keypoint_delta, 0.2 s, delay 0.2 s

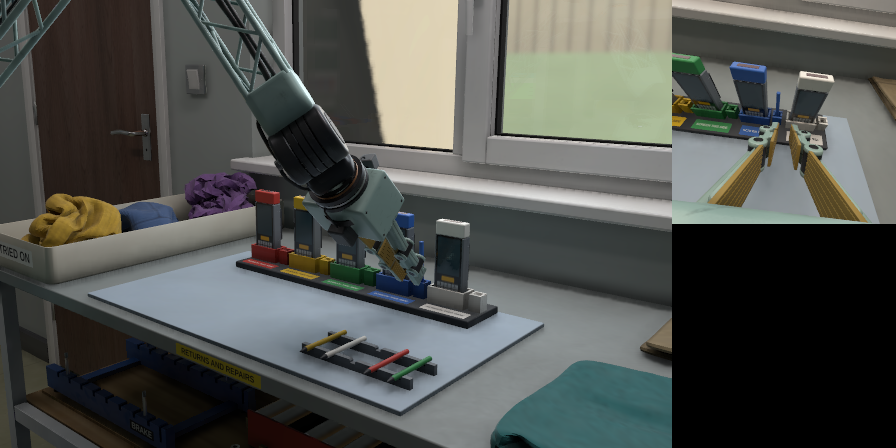R 121 342 1178, 47 69 56, 76 1 -65, 22. Base. Camera 439, 0 22 98, 100 0 0

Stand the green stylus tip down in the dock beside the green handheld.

R519479470458547452458548452 B500500500
